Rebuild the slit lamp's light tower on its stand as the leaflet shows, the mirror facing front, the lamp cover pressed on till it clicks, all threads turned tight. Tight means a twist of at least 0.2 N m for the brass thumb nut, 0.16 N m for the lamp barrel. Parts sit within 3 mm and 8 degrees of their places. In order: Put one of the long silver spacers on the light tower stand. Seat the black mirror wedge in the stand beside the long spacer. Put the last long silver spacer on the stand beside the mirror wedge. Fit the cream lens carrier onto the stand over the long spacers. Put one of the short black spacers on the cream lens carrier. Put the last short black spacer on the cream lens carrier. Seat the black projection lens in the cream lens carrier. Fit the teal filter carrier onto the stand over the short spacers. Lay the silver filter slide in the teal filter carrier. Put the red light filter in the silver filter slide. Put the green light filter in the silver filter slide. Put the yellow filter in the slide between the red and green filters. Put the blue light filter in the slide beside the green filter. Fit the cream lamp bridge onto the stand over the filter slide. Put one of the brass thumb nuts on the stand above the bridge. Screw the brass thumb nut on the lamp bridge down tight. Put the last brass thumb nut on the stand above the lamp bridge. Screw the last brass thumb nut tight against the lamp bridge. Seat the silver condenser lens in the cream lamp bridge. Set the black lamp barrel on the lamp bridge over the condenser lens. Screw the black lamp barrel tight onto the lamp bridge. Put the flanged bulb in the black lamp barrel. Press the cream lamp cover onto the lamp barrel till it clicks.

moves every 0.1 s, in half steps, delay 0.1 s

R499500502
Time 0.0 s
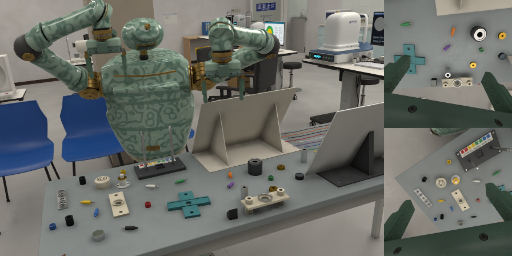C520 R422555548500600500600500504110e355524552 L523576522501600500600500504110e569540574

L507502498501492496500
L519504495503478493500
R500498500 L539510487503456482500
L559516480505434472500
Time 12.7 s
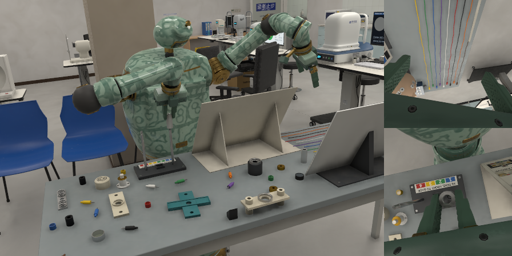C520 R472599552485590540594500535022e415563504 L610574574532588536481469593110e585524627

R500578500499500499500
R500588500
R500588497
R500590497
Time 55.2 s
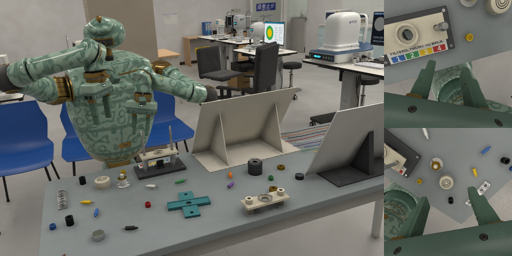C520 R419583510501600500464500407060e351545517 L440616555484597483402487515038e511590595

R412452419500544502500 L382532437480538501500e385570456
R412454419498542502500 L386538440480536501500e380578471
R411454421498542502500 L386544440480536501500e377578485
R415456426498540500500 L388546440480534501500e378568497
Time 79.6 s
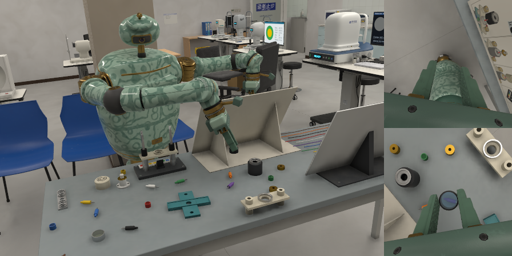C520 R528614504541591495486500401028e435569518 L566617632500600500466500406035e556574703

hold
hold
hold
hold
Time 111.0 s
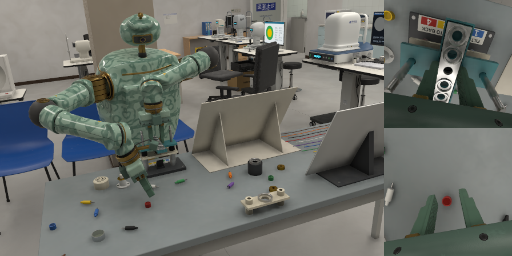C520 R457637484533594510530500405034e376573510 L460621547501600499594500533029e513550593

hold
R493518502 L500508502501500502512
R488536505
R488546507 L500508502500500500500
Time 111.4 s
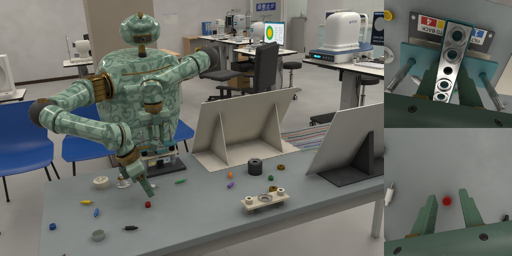C520 R457638484533594510530500405034e376573510 L460621547500600499594500533030e514550593

R493542504 L502504500
R497532503 L502490500
R500520502500500500466 L502472500
R500508500 L501458502
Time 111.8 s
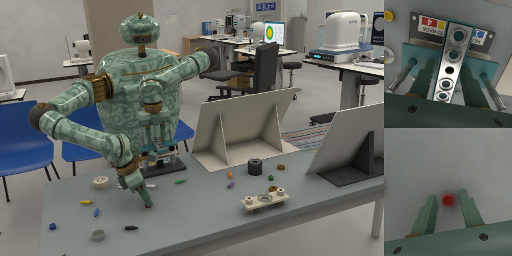C520 R455647485533594510531500405034e375577510 L460621547500600500594500533041e513550593

L500456502
L500472502
R500502502
hold
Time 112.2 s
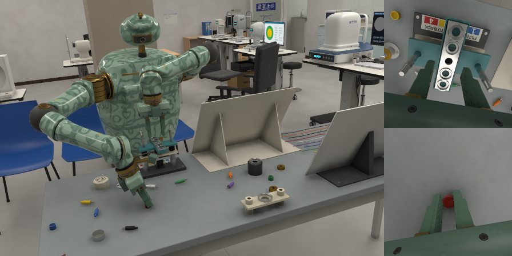C520 R455648485533594510531500405018e376577510 L460613547500600499594500533041e513545595

hold
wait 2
R500482502 L502482500
R500462508500496502500 L505460503
R503438528497478505500 L515436508
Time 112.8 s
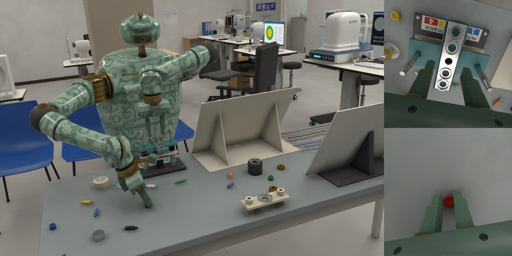C520 R455647485533594510531500405018e375577510 L460612547500600500594500533041e513545595

R507426553494456509500 L529424518
R511424577491432510500 L554430532
R515430597491416510500e528452495 L579444545
R515432605495408511500 L596454553
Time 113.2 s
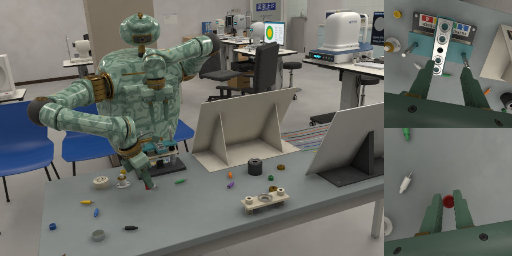C520 R456633494525596514556498417018e376570510 L466598551500600499594500533041e518536601

R514432607498406510500 L605462559
R514432609502404507500 L609480560
R514436609509406504500 L609500560e582514574
R514456600512412503500 L609514560e581526578
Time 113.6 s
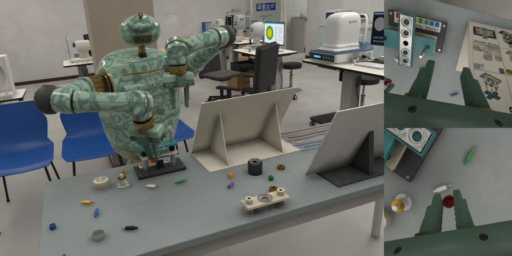C520 R460620515507597523595500469018e385561509 L487591562500600498594501533041e536532617

R514482590514420501500 L610518561e576532583
R511502571513438499500 L610520563
R506512549511458499500 L608522562
R502510525506478500500 L609522560
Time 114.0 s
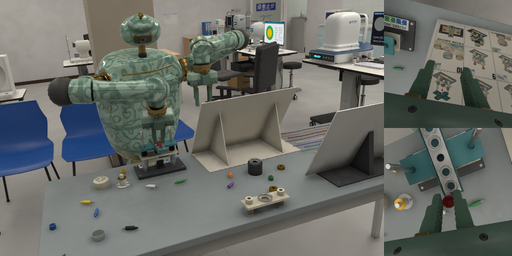C520 R463615533491595531597501524018e396556509 L510594574499600499594501533041e552539634

L609522560
L610522563
L609522560
L607520560
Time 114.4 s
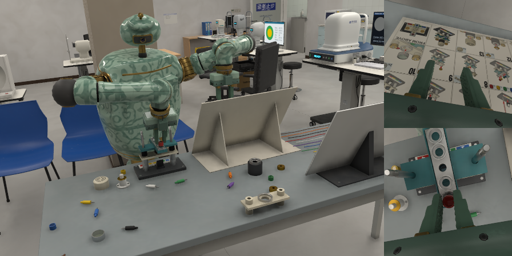C520 R463616536489594532594500534018e399557509 L532598587499600499594501533041e561547654

L599520556
L576516542
L551510527
L525504515
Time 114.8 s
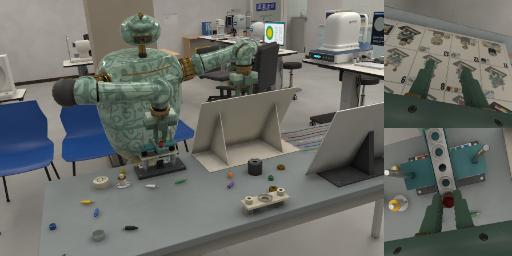C520 R463616536489594532594500533018e399557509 L552602598499600499594501533041e564554669

L509502506
hold
hold
hold
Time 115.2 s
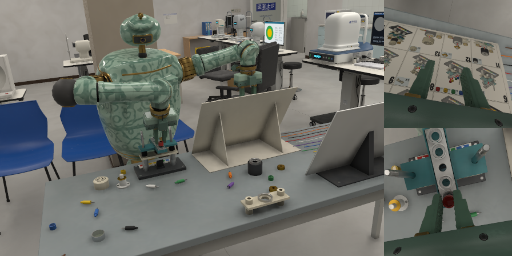C520 R463616536489594532594500533018e399557509 L555603600500600500594500533041e564555671

hold
R500502502
R499508504
R499514504
R500516502
R500510500
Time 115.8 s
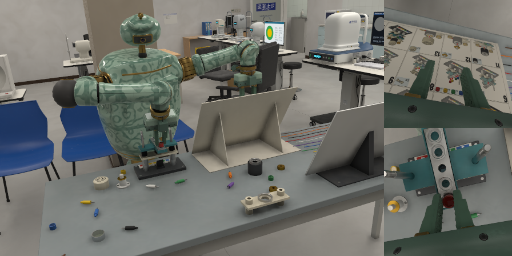C520 R463618537488594532594500533018e399558509 L555603600500600500594500533041e564555671

hold
hold
R498500501500500500511
hold
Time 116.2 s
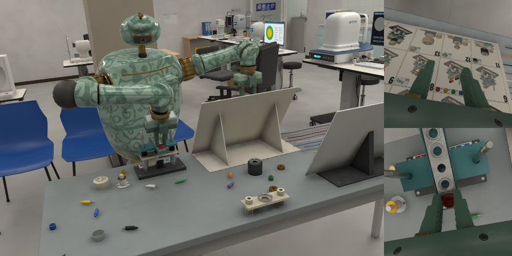C520 R463619537488594532594500533018e399559509 L555603599500600500594500533041e564555671

hold
hold
R500496500
R501480496
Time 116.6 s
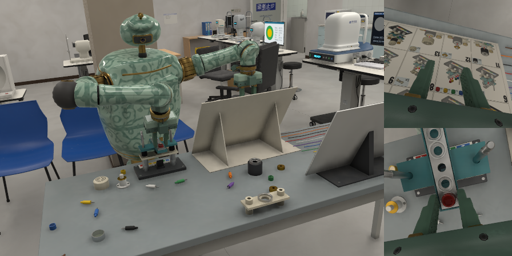C520 R463619537488594532594500533029e399559509 L555603599500600500594500533041e564555671

R503458495
R503424495
R501394496
R500376500e499432520
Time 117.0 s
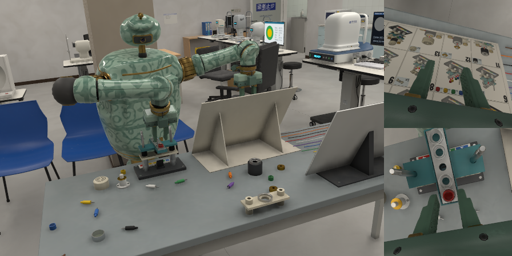C520 R464611536489594532594500533029e399554509 L555603599500600500594500533041e564555671

R500370500e500428525
R500372502e505430528
R498378501
R497408503
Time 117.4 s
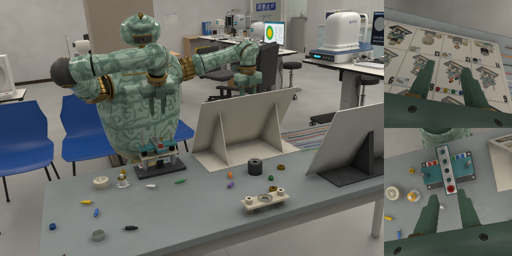C520 R464585535489594532594500533029e399540514 L555603599500600500594500533041e564555671

R500438502
R500470500
R500490500
hold
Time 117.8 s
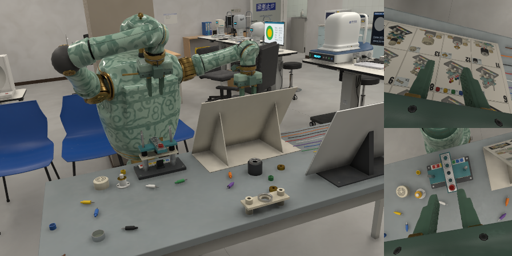C520 R464570535489594533594500533029e400533518 L555603600500600500594500533041e564555671

hold
B501501504
B504506517
B507512534
B510518550
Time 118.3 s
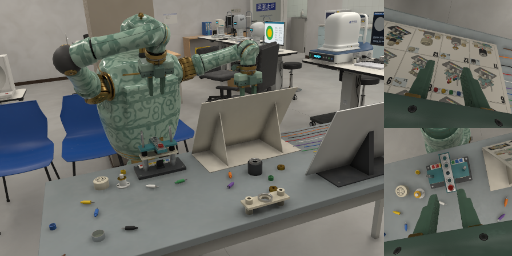C520 R466570536488594533594500535029e403533518 L556602602500600500594500535041e564555674

B512522562
B513524568
B513524567
B512522560
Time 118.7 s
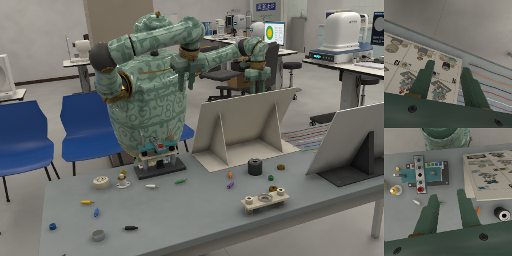C520 R494571546482594530586500550029e434533518 L572603626500600500587500550041e567555699

B510517548
B507511532
hold
hold
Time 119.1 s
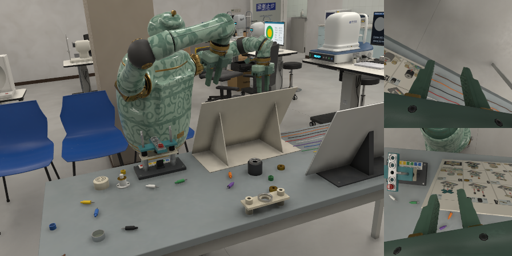C520 R515570559478594527579501562029e460533522 L581603649500600500579500562041e566555720

hold
hold
hold
hold
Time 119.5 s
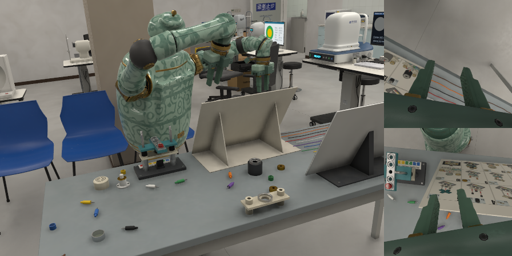C520 R515570559478594527578500562029e460533522 L581603650500600500578500562041e566555720

hold
R512500489496514499505
R529500474494530498500
R553502451489554498500
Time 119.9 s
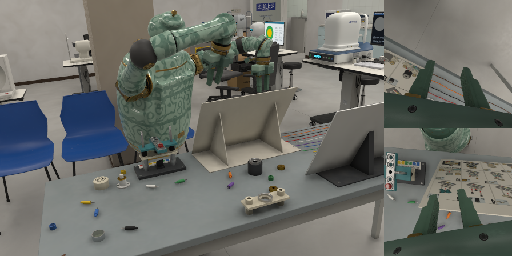C520 R516571558479594527580501560034e461533522 L581603650500600500579500562041e566555720

R571504434486572496500
R577518429486580496500
R574536434490578493500
R565568440494568494500
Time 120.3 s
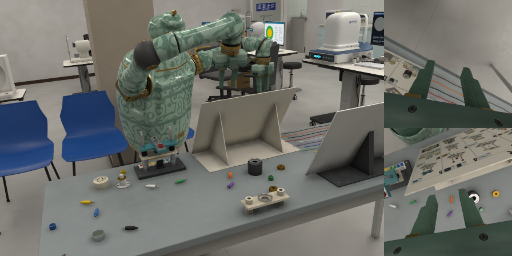C520 R529572546493597525598503517034e464535523 L581603650500600500579500562041e566555720

R557594446497560493500
R552608453499554494500
R551612455502552494500
R550612456503550492500
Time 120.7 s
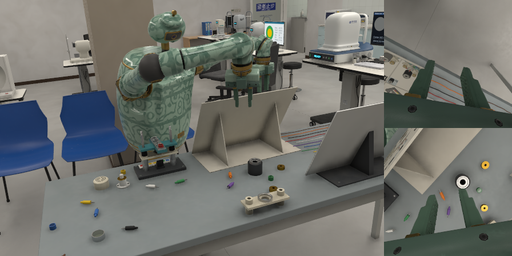C520 R541590535506597523596500473034e467546519 L581603649500600500579500562041e566555720

R548612455504550493500
R548612455504552493500
R550610456507552493500
R549608458507550493500
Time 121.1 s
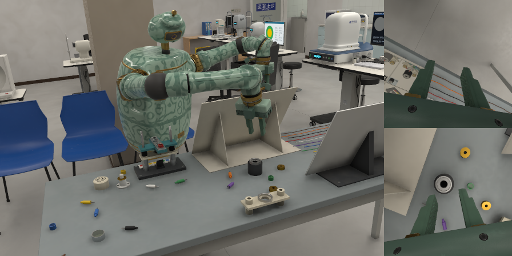C520 R552613526517596521580499440034e471560516 L581603650500600500579500562041e566555720

R546602458507546493500
R535578468507536493500
R523552479504524493500
R511524490501512496500
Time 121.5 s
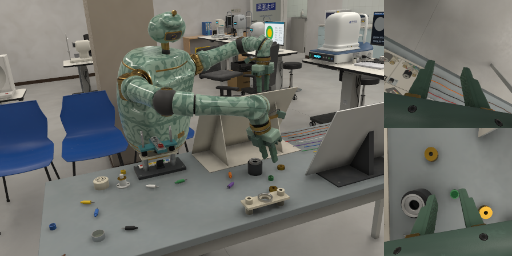C520 R560634517526595519557501418034e475573518 L581603650500600500579500562041e566555720

R504506498
hold
hold
hold
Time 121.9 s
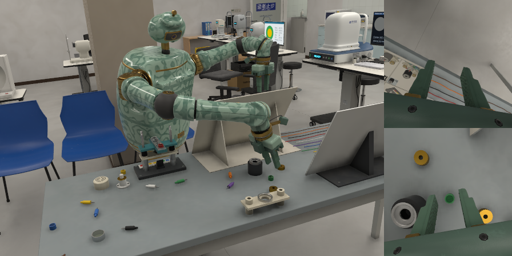C520 R562637516529594518553500415034e476575518 L581603650500600500579500562041e566555720

hold
R501498503
hold
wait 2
R497518498
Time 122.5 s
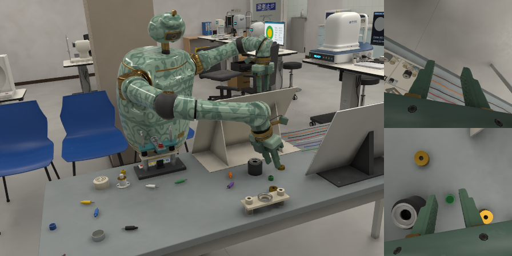C520 R562637516529594518553500415034e476575518 L581603650500600500579500562041e566555720

R495536497
R494546498
R496542499
R497532501
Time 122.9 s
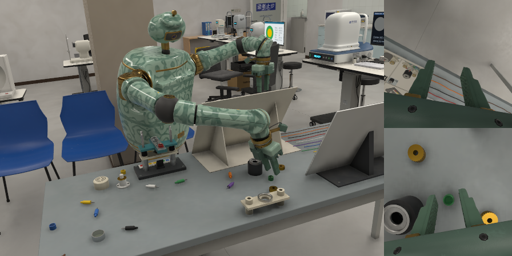C520 R561645516529594518553500415034e476579519 L581603650500600500579500562041e566555720

R498520499
R498508499
hold
hold
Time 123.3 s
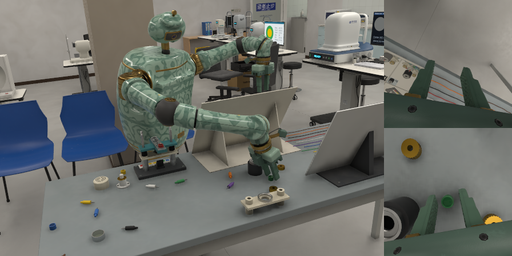C520 R561648516529594518553500415034e476581519 L581603650500600500579500562041e566555720

R500498500502500501466
hold
R499500502500500500500
hold
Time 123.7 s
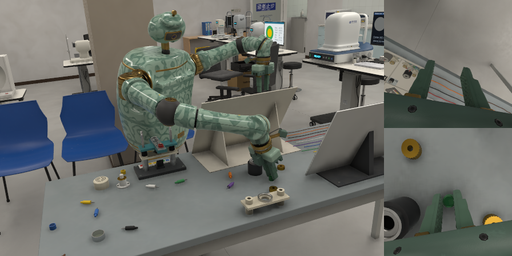C520 R561648516529594519553501415017e477581519 L581603650500600500579500562041e566555720

hold
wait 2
R500482500
R499464502
R499452502
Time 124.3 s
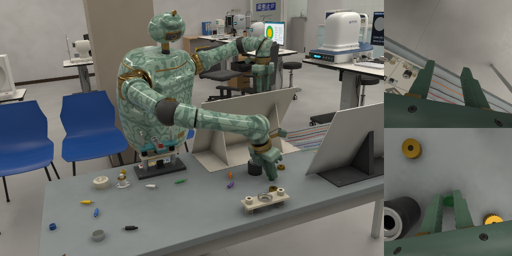C520 R561647516529594518553500415017e476581519 L581603650500600500579500562041e566555720

R497456501
R500472500
R500490500
hold
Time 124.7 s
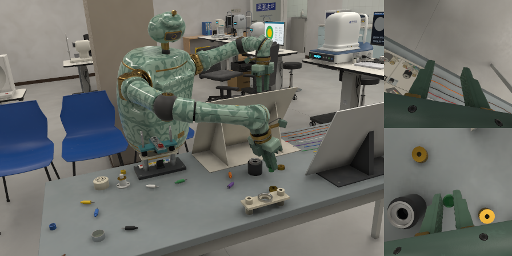C520 R561639516529594518553500415017e475577518 L581603650500600500579500562041e566555720

hold
B499499500
B494494498
B488487494
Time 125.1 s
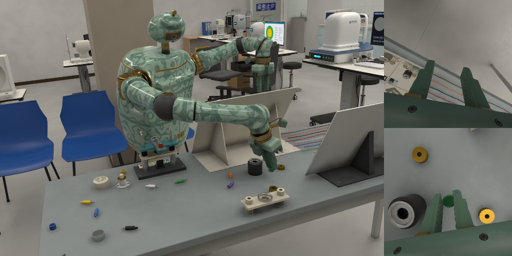C520 R560639516528594518553500415017e474577518 L580603649500600500579500562041e565555720

R494496498 B482480491
B476474489
B470468486
B466464484
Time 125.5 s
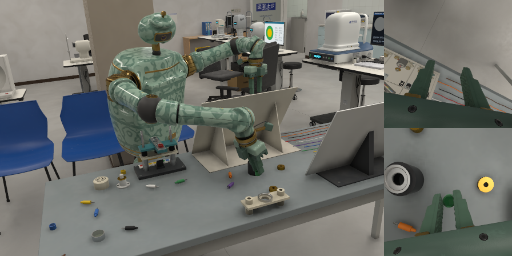C520 R545639509529594517551500414017e462577514 L569603642500600500580500560041e557555714

B463461483
B461458482
B461458481
B461458481
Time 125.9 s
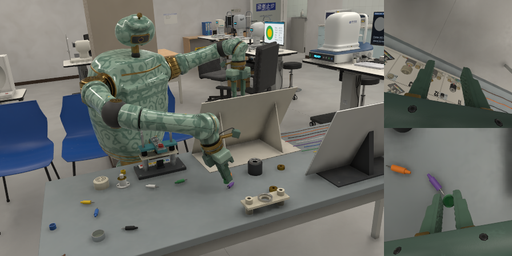C520 R516639498530594516546500411017e435577508 L546603630500600500583500556041e539555703

B462459482
B464462484
B468466485
B473471487
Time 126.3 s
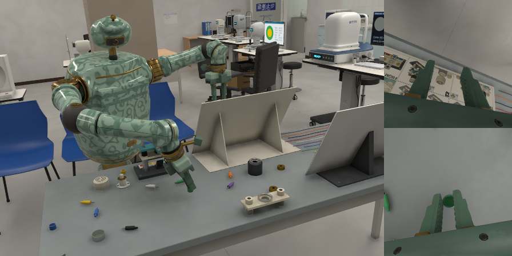C520 R487639489531594515542500409017e405577502 L523602619500600500586500551041e520555692

B478477490
B485483493
B491490496
hold
